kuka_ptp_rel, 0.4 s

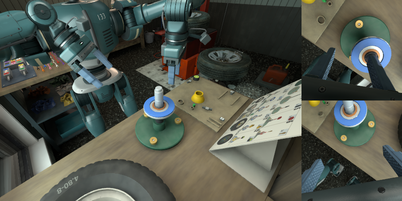R joints 101 45 -77 140 -92 74 -132, 327 -50 291, 33 43 -84, 78 -63 -1, 110. L joints 111 40 -102 103 -74 89 -88, 448 163 250, 0 0 -100, 52 -85 0, 60. Torso joints 436. Base. Camera 767 -158 526, -63 41 -66, 59 80 -6

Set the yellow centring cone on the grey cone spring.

R: PTP_REL {A1 -0.01, A2 -0.06, A3 -0.04, A4 0.00, A5 -0.06, A6 0.00, A7 0.05}
L: PTP_REL {A1 -3.86, A2 12.15, A3 -4.36, A4 4.25, A5 -6.69, A6 -4.01, A7 -17.04}
